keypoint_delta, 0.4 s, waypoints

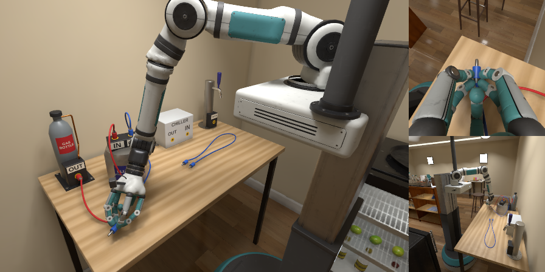R -237 560 497, -20 77 -60, -37 51 78, 18, tips 0 -21 147, 19 -6 147, 6 6 144, 13 -17 93, -10 -5 145. Base. Camera 606, 2 45 89, 100 -5 0

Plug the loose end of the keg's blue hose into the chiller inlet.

R553455557442498521465495518t500500500i498500499m491491492r500500501l512508492 B500500500
